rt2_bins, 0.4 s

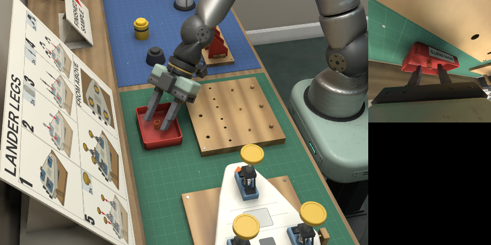R 541 67 31, 51 43 -74, -64 77 0, 40. Camera 641 798 796, -15 -67 -72, -98 21 1

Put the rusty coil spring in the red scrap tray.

0 117 119 158 128 128 128 162
